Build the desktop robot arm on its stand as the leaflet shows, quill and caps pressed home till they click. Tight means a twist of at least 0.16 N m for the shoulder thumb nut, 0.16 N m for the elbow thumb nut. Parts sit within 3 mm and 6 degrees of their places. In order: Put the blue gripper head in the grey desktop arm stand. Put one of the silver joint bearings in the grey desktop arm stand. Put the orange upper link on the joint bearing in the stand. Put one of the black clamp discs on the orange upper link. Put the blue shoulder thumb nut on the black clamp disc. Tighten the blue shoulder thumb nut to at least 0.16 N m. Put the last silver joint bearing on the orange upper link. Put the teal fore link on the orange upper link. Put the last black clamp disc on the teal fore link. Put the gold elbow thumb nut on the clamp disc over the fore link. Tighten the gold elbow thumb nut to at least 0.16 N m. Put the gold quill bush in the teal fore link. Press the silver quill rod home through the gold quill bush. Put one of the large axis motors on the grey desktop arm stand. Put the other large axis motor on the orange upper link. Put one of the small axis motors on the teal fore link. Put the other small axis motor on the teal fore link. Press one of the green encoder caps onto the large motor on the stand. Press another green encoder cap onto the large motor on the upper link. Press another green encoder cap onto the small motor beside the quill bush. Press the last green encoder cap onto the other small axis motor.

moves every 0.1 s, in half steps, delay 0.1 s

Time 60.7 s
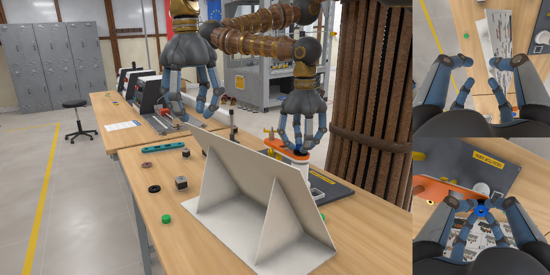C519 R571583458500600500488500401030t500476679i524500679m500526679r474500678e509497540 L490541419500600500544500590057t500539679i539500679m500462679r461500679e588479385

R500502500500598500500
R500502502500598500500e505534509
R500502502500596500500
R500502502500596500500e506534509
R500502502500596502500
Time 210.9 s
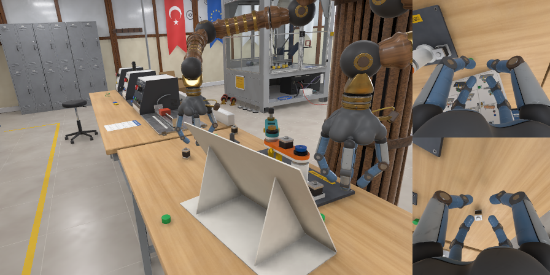C519 R484597524500600500401500486059t500460679i540500679m500540679r460499679e502492620 L583586406500600500586500448043t500531679i532500679m500469679r469500679e680489380

R443526559500490500500e507510530
R457522547500490502500
R470514531
R487504516502498502500
hold
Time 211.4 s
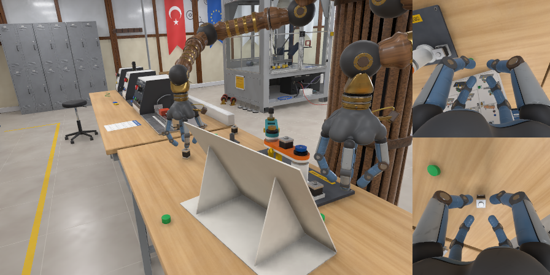C519 R472603537500600500402500478059t500460679i540500679m500540679r460499679e504494629 L583586406500600500586500448043t500531679i532500679m500469679r469500679e680489380

R502498500500500500500
hold
hold
R502514502t500503500i497500500m500497500r503501500
R502530502t500505500i495500500m500495500r505501500
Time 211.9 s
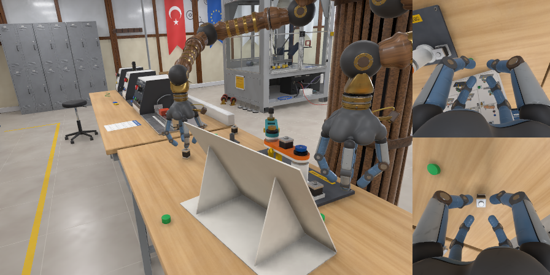C519 R472603537500600500403500478059t500460679i540500679m500540679r460499679e504494629 L583586406500600500586500448043t500531679i532500679m500469679r469500679e680489380

R504534503t500505500i495500500m500495500r505500500
R502528502t500505500i495500500m500495500r505500500
R502522502500502502500t500505500i495500500m500495500r505500500
R502518502t500505500i495500500m500495500r505500500e500508490
R502512502t500505500i495500500m500494500r505500500
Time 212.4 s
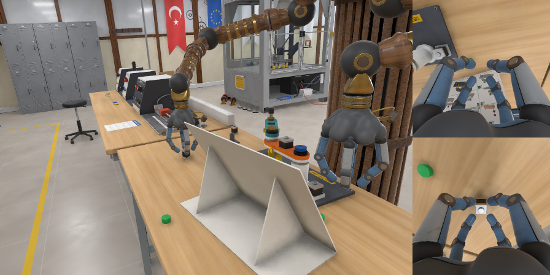C519 R472612537500600500402500478044t500469679i532500679m500533679r468500679e505500627 L583586406500600500586500448043t500531679i532500679m500469679r469500679e680489380

R502506502t500505500i495500500m500494500r506500500
Rt500499500i495500500m500494500r506500500
Rt500499500i499500500m500499500r506500500
Rt500504498i495500497m500495497r504500497
R502500502t500508497i491500495m500491495r508500495
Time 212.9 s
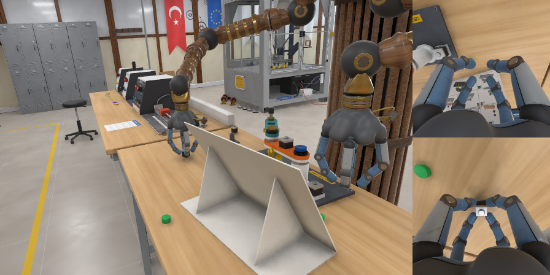C519 R472613537500600500402500478038t500471679i529500680m500528680r473500680e505500627 L583586406500600500586500448043t500531679i532500679m500469679r469500679e680489380

Rt500505498i494500497m500493497r505500496
hold
R502492502
R504476503i494500498r506500498
R510460500500498500500
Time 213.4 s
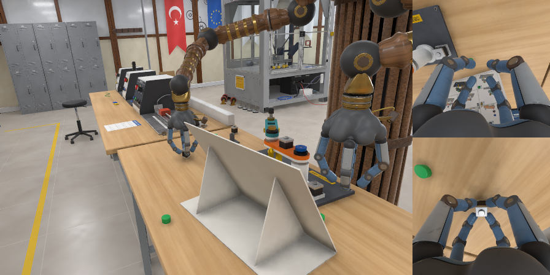C519 R472612537500600500402500478035t500473679i528500679m500528679r473500678e505500627 L583586406500600500586500448043t500531679i532500679m500469679r469500679e680489380

R533446496500496500500m500493497
R558440492500492500500i493500497e496466509
R575440489500490500500t500505498i492500496m500492496r507501497e495460505
R586444487500490498500m500491496e496468501
R590446485500490498500e496470499
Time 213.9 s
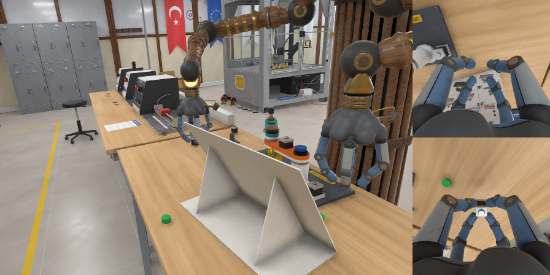C519 R485597534499600500404499472035t500473679i528500679m500528679r473500679e504492630 L583586406500600500586500448043t500531679i532500679m500469679r469500679e681489380

R588448487500490498500m500492497e496474497
R588450487500490498500e495474491
R590450485500490498500e495476485
R590448485500490498500e494474479
R590448485500490498500e494478479
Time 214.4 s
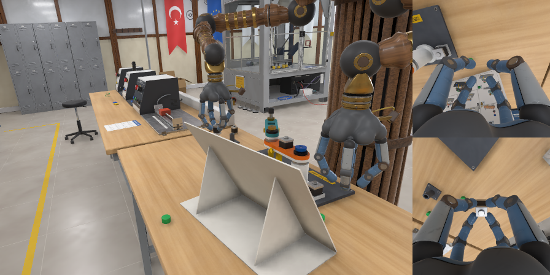C519 R509584529499600500407499463035t500473679i528500679m500528679r473500679e503483629 L583586406500600500586500448043t500531679i532500679m500469679r469500679e680489380

R590450485500490498500e493478472
R590450485500488498500e493476468
R590450485500488498500e493484460
R590450485500490498500e494480454
R594458486500490498500e493482450
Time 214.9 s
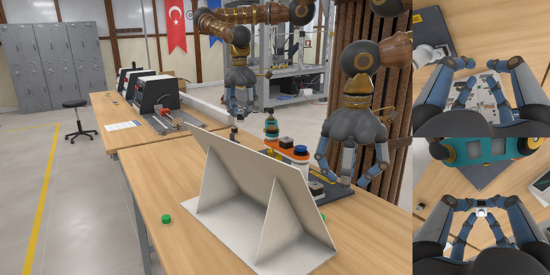C519 R534570524499600500411499454035t500473679i528500679m500528679r473500679e501477622 L583586406500600500586500448043t500531679i532500679m500469679r469500679e680488380

R592460486500490498500e494484444
R588474487500490498500
R581492488500490498500t500506498i493501497m500491496r507500497
R563514491500492500500
R540532495500494500500
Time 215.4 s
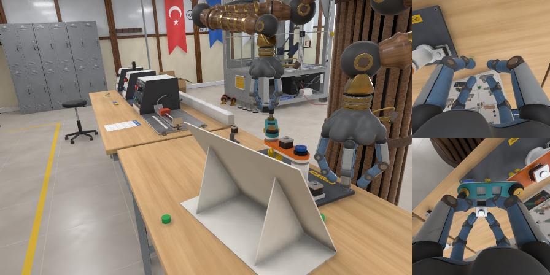C519 R557564519500600500416500446035t500473679i528500679m500528679r473500679e500474606 L583586406500600500586500448043t500531679i532500679m500469679r469500679e680488380

R520538500e499524482
R508532503e499518496
R503516505e500514500
R502502502e500504500
hold
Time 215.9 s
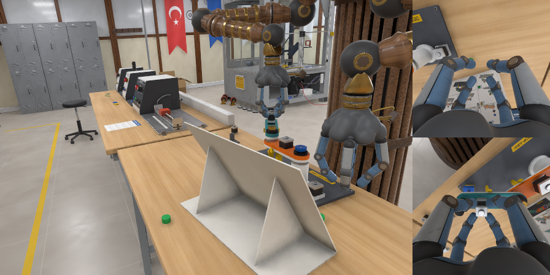C519 R561571519500600500417500444035t500473679i528500679m500528679r473500679e500480600 L583586406500600500586500448043t500531679i532500679m500469679r469500679e680489380

hold
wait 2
R502500502
R502502502502498498500
R502504502
R502504502502500500500
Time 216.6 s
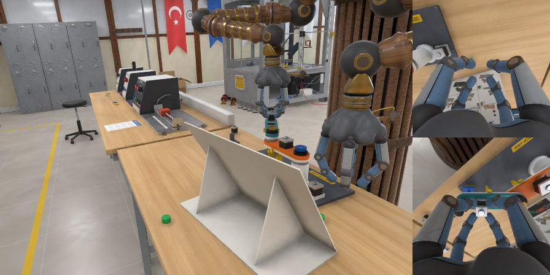C519 R561572519500600501417501444035t500473679i528500679m500528679r473500679e500480600 L583586406500600500586500448043t500531679i532500679m500469679r469500679e680489380

R502506502
R502506502
hold
hold
Rt500506497r506501497
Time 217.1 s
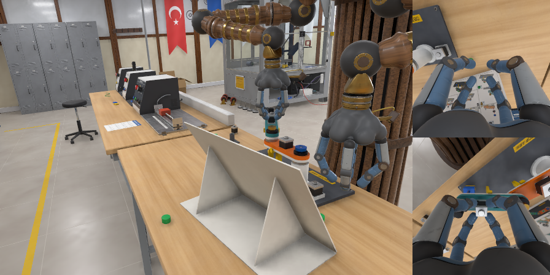C519 R561574519500600502417501444035t500473679i528501679m500528679r473500679e500481599 L583586406500600500586500448043t500531679i532500679m500469679r469500679e680489380

hold
hold
R501504504
R501508504
R502510502
R502508502
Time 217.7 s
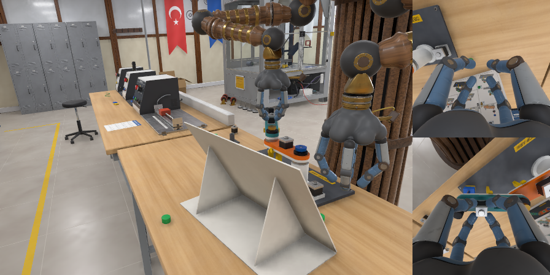C519 R561575519500600502417501444034t500473679i528501679m500528679r473500679e500482599 L583586406500600500586500448043t500531679i532500679m500469679r469500679e680489380

R502504502
hold
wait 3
R502500502
hold
hold
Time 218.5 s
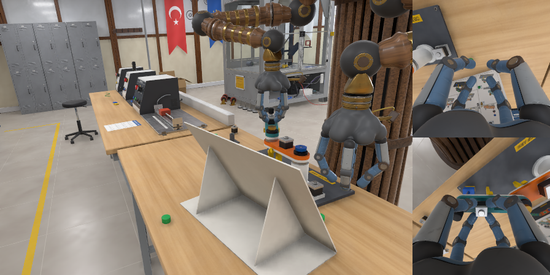C519 R561576519500600502417501444034t500473679i528501679m500528679r473500679e500483599 L583586406500600500586500448043t500531679i532500679m500469679r469500679e680489380

Rt500504498i495500498m500493497r505501498
R502498502t500501499i498500499m500498499r502500499
Rt500499500i501500500m500501500r499500500
R502494502t500499500i501500500m500501500r499500500
R502476502t500498500i502500500m500502500r498500500e498480502
R499454506t500498500i502500500m500502500r498500500e499466504
R492436513500496500500t500495500i506500500m500506500r495500500e498456522 Le496502499
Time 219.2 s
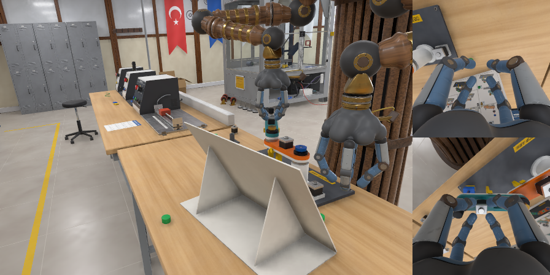C519 R561572519500600502417501444039t500471679i530501679m500530679r471500679e500481599 L583586406500600500586500448043t500531679i532500679m500469679r469500679e680489380

R482432523500494500500t500491500i509500500m500509500r491500500e499456540
R465452536500490500500e501466561
R450482550500486500500e504480580
R442512565500482500500e507494601
R438532574500480500500e514504604
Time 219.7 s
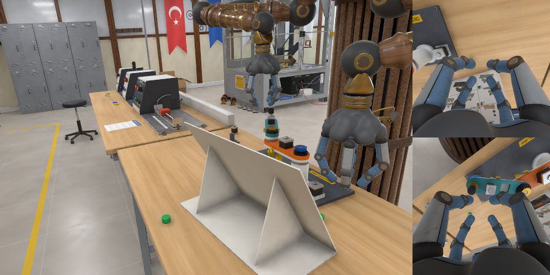C519 R552561528500600501423501436057t500462679i539501679m500539679r462500679e500471613 L583586406500600500586500448043t500531679i532500679m500469679r469500679e680489380

R447544582500480500500e520510607
R456546586500478500500e526512608
R466546589498478500500m500500499e533504601
R471546592500478500500e535500600
R479546596500478502500e542504597
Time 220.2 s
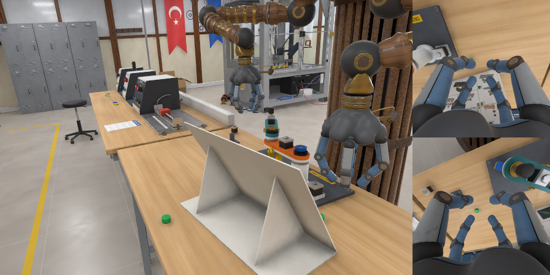C519 R539573551501600500438501422057t500462679i539501679m500539679r462500679e507473643 L583586406500600500586500448043t500531679i532500679m500469679r469500679e681489380

R483548596500480502500e547504592
R485546595500480502500e549494588
R487544597500478500500e553488580
R491546598500478500500e557492579
R491546598500480500500e556486571
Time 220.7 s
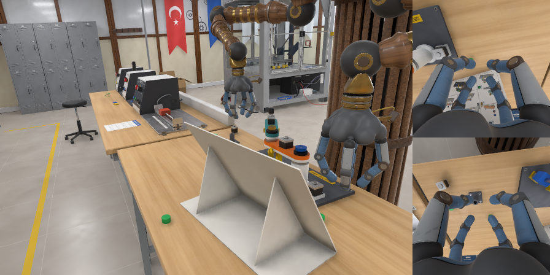C519 R535587577501600500456500410057t500462679i539501679m500539679r462500679e522472669 L583586406500600500586500448043t500531679i532500679m500469679r469500679e680489380

R493546598500480500500e556484561
R491544596502480500500e551482554
R490542590502480502500e545484543
R492538580500482502500
R495528562500486500500
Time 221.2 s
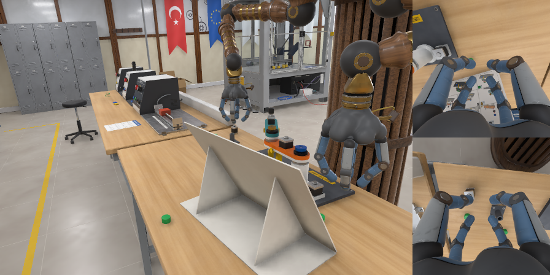C519 R533600603500600500475500403057t500462679i539501679m500539679r462500679e537468686 L583586406500600500586500448043t500531679i532500679m500469679r469500679e680489380

R499518542500492500500e527504521
R500508520e520514516
R501502506502500500500e503508505
Re494502497
hold
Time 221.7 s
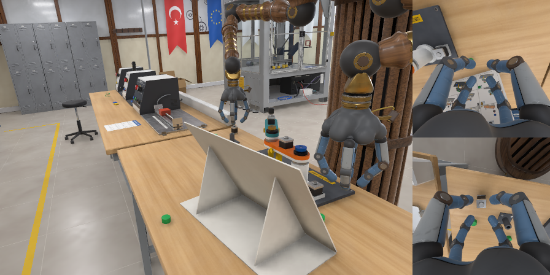C519 R532603610500600500480500402057t500462679i539501679m500539679r462500679e544468691 L583586406500600500586500448043t500531679i532500679m500469679r469500679e680489380

hold
hold
R502518502t500505500i495499500m500496500r505500500
R502538502e510556512 Le494500499
R500540500t500505500i495500500m500496500r506500500e521570520 Le496502499
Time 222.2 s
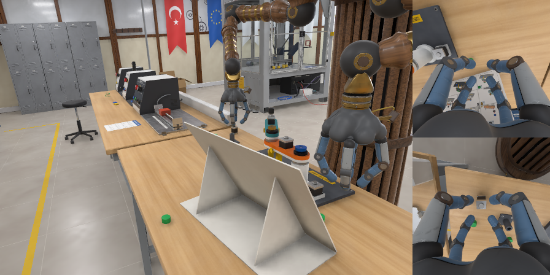C519 R532606610500600500480500402053t500464679i537500679m500537679r463500679e544470691 L583586406500600500586500448043t500531679i532500679m500469679r469500679e680489380

R502530500t500505500i495500500m500496500r506500500e516554513
R502522502t500505500i495500500m500496500r506500500e505528505
R502514500t500505500i495500500m500496500r506500500
Rt500505500i494500500m500496500r506500500
Rt500505500i494500500m500496500r503500500
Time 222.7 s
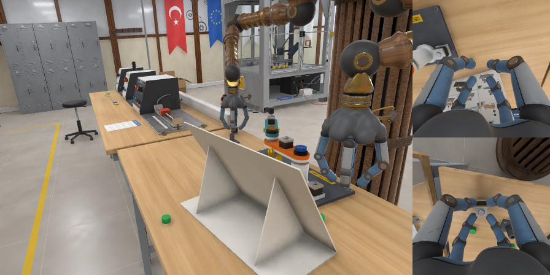C519 R532613610501600500480500402040t500472679i530500679m500532679r472500679e547482694 L583586406500600500586500448043t500531679i532500679m500469679r469500679e680489380

Rt500500499i499500500m500496500r500500499
R502500502t500499500m500499500
Rt500504498i493500497m500496498r508500497 L500500502
Rt500508498i489500496m500493497r512500496 L493514507
R500494500i490500496 L485532514
R501476496t500506498m500493497 L476550522
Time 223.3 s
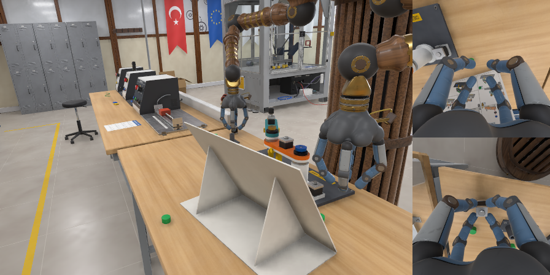C519 R532613610500600500480500402035t500474679i528500680m500529679r473501679e547482694 L582589407500600500586500448043t500531679i532500679m500469679r469500679e679490380

R502458488 L468564529
R505446462500508500500 L468566529
R508442434500514500500 L471558525
R509444414500518500500e447512456 L478544519
R509450406500520500500e437520444 L485530514e476522500
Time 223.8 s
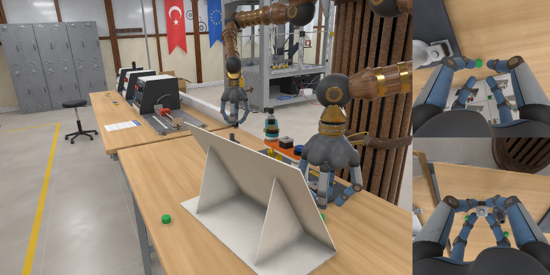C519 R533600600500600500473500404035t500475679i528500680m500529679r474501680e543478691 L573605414501600500586499448043t500531679i532500679m500469679r469500679e668504380

R509454402500520500500e434524436 L495512507e486508500
R511454402498520500500e434524427 L499502504e496500499
R511454402498520500500
R509454402500520500500
R509454402500520500500
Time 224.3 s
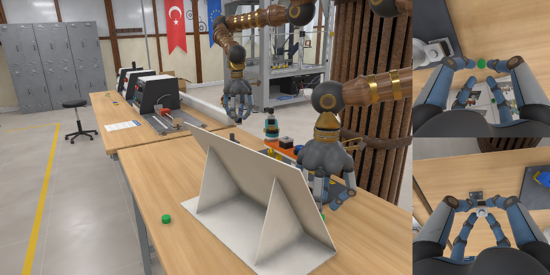C519 R534587572500600500454500411035t500475679i528500680m500529679r474501680e525484673 L572608415500600500586500448043t500531679i532500679m500469679r469500679e665506380

R511454402498518500500e444510405 L502498500
R513452405498518502500
R517452405500520502500
R523454407500520500500i491501496m501493497
R527454407498520500500e464496394
